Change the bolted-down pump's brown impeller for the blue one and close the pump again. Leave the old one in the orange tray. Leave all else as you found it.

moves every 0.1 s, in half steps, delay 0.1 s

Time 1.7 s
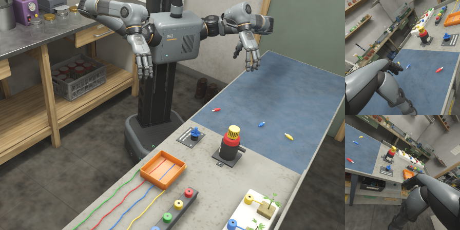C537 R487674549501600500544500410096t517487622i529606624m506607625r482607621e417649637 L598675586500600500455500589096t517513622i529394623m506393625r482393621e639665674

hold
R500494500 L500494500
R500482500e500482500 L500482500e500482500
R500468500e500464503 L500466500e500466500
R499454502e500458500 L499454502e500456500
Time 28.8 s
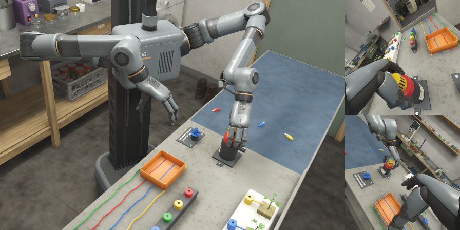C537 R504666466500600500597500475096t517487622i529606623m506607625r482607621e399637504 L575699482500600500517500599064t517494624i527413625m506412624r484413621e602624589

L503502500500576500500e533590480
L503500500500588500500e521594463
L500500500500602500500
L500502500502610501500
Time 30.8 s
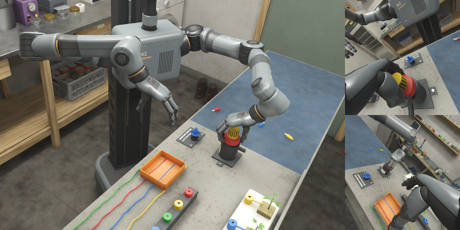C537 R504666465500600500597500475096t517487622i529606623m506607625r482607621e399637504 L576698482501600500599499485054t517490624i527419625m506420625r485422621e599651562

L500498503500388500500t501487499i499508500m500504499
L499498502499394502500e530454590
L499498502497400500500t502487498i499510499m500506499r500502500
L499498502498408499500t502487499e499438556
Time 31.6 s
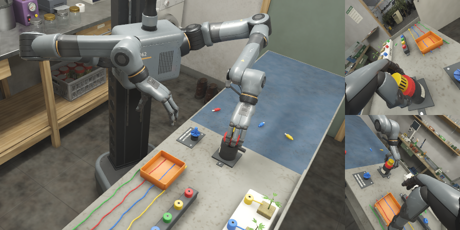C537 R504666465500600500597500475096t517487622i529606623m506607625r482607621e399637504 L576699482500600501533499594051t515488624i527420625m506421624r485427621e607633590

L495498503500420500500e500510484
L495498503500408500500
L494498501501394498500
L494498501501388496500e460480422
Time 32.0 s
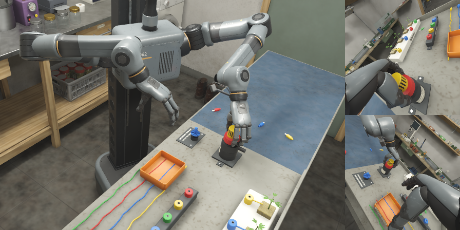C537 R505666465500600500597500475096t517487622i529606623m506607625r482607621e399637504 L576698482499600500465499594051t516487624i527419625m506420624r485427621e606633587

L494498501501386496500
L494498501501388498500e441488410
L496498499501388498500e432486413
L496496499502388497500
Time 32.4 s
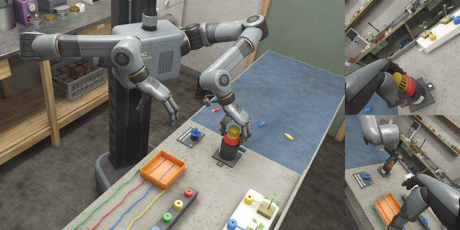C537 R504666466500600500597500475096t517487622i529606623m506607625r482607621e400637504 L576698482499600499407499537051t516487624i527419625m506420624r485427621e597630570

L496498499504388498500e424498425
L496498499503388500500e407482434
L497496500501398498500e401474444
L496496499501436498500
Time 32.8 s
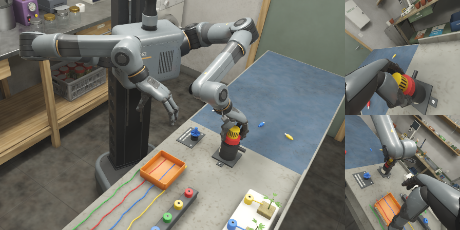C537 R504666466500600500597500475096t517487622i529606623m506607625r482607621e399637504 L576698482499600500410499456051t517488624i527419625m506420624r485427621e581628554

L496496499501476498500e473496486
hold
hold
hold
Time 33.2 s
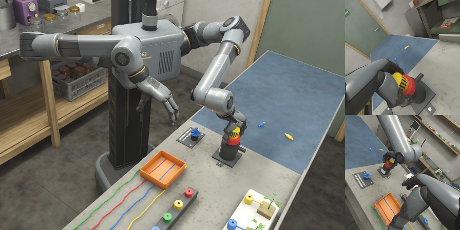C537 R504666466500600500597500475096t517487622i529606623m506607625r482607621e399637504 L575698482500600500427500432051t517488624i527419625m506420624r485427621e573626550

hold
L498496499500502500500t501494500i499505500m500503500
L500496500500506500500t500499500i500500501m500501500e492488504
L500496500500512500500t500501500i500499500m500499500r500499500e489482507
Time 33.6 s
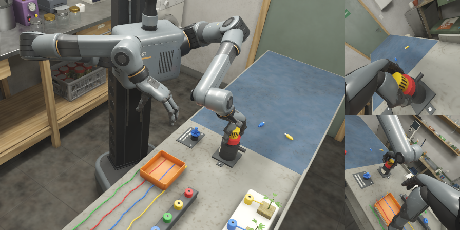C537 R504666466500600500597500475096t517487622i529606623m506607625r482607621e399637504 L575698482500600500426500433052t517488624i527419625m506420625r485427621e572626550

L500498500500522500500t500501500i500499500m500498500r500498500
L500498500500556500500t500502500i500498500m500498500r500497500e513468528
L502500501500592500500t500503500i500498500m500498500r500496500
L502498501500610500500t500505500i500495500m500495500r499491500
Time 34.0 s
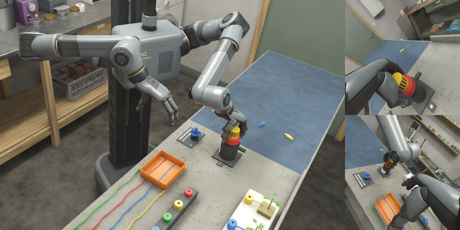C537 R504666465500600500597500475096t517487622i529606623m506607625r482607621e399637504 L575698482500600500413500451056t518489624i527416625m506417625r485425621e572621553

L499500502499612502500t499504500i500497500r499489500
L500500500499612502500t499502500m500497500
L502500501500612500500
L502500501500610500500
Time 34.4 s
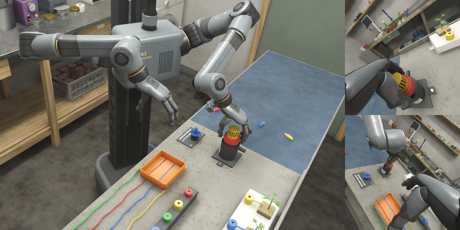C537 R504666466500600500597500475096t517487622i529606623m506607625r482607621e399637504 L575698482500600500405500531064t517494624i527413625m506413625r484414621e585616568

L502502501499610502500e560520578
L502502501500608503500
L503500500499602502500
L504500498499590502500
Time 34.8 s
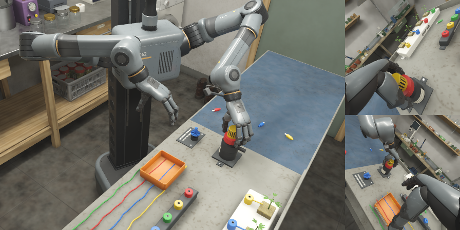C537 R504666466500600500597500475096t517487622i529606623m506607625r482607621e399637504 L575698482501600501458499591064t517494624i527413625m506413625r484413621e598619584

L504498498499576502500e514512518
L502500497499570502500e518528506
L502500497500570500500e531558499
L503502500500574500500e537580489
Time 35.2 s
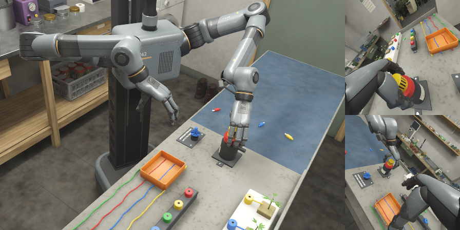C537 R504666466500600500597500475096t517487622i529606623m506607625r482607621e399637504 L575698482500600500518500598064t517494624i527413625m506413625r484413621e602624589

L503500500500578500500e530588478
L503500500500588500500e517586460
L500502500502602501500
L498502499502610501500
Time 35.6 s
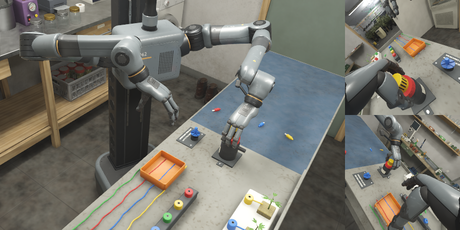C537 R504666466500600500597500475096t517487622i529606623m506607625r482607621e399637504 L576698482501600500570500572064t517494624i527413625m506413625r484413621e609642585

L498502499500612500500
L498500499501612498500e440524399
L497502500501610498500e426506398
L497500500501578498500
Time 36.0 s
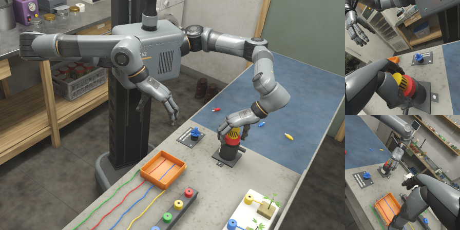C537 R504666466500600500597500475096t517487622i529606623m506607625r482607621e399637504 L576698482499600499600501498064t517494624i527413625m506413625r484413621e601652565

L499498502502534497500
hold
L503500502
hold
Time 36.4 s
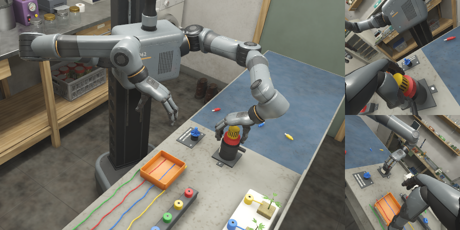C537 R504666465500600500597500475096t517487622i529606623m506607625r482607621e399637504 L575698482499600500593501463064t517494624i527413625m506413625r484413621e594652556

hold
hold
L498500499
hold
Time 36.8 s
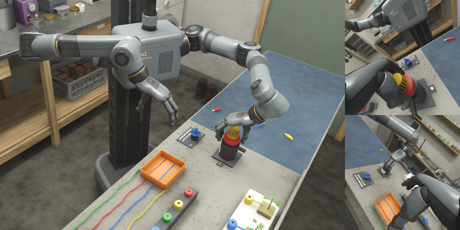C537 R504666465500600500597500475096t517487622i529606623m506607625r482607621e399637504 L576698482500600500593500464064t517494624i527413625m506413625r484413621e594652556

hold
hold
L500498500500498500500t500496500i500502500m500504500r500503500
L502498501500496500500t500491500i499507500m500510500r501509500
